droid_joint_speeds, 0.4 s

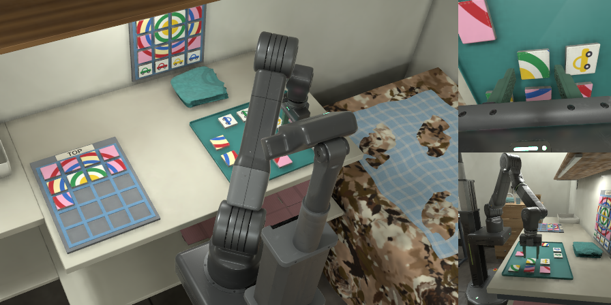R joints 41 50 78 0 52 49, 432 -413 44, 0 0 -100, 100 -1 0, 58. Torso joints 419. Base. Camera -678 526 1473, 57 -37 -74, -47 -88 7

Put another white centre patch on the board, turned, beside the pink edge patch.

[-0.01, -0.01, 0.01, 0.00, -0.01, 0.01, 0.48, 0.000, 0.000, 0.000, 0.000]
